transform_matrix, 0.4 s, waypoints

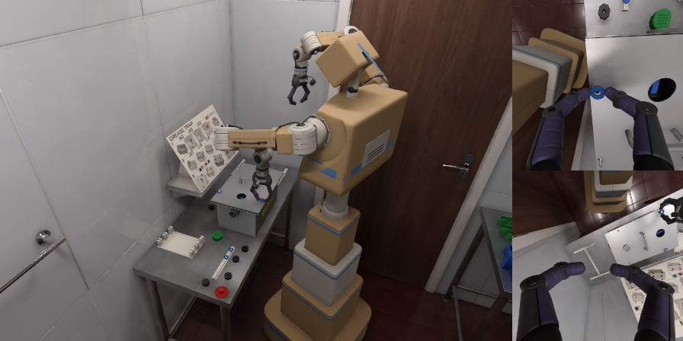R 349 -118 578, 0 0 -100, 9 100 0, 33, tips 0 -25 130, 0 24 130. L 281 200 213, 0 0 -100, 92 38 0, 19, tips 0 18 146, 0 -18 147. Base. Camera -549 1086 1173, 58 -60 -55, -71 -70 0
right matrix: -0.996 0.088 0.000 0.349 0.088 0.996 -0.001 -0.118 0.000 -0.001 -1.000 0.578; gripper: 0.033; thumb: 0.000 -0.025 0.130; index: 0.000 0.024 0.130
left matrix: -0.381 0.925 0.001 0.281 0.925 0.381 0.001 0.200 0.000 0.001 -1.000 0.213; gripper: 0.019; thumb: 0.000 0.018 0.146; index: 0.000 -0.018 0.147
base: 0.000 0.000 0.000

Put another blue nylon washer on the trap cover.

right gripper: 0.032
left matrix: -0.380 0.925 0.001 0.280 0.925 0.380 0.000 0.200 -0.001 0.001 -1.000 0.209; gripper: 0.005; thumb: 0.000 0.015 0.145; index: 0.000 -0.013 0.145
